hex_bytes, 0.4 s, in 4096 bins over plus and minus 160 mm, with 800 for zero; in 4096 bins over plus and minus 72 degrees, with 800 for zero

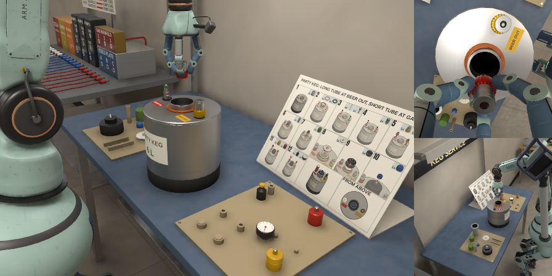R -64 247 932, 1 100 0, -91 0 -42, 25, tips 0 -20 148, 19 10 148, -18 11 147. Base. Camera 556, 0 43 90, 100 -1 0

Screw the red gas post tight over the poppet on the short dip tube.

4908D08F37F680A6F1ED1800800800800800800800800800800800800
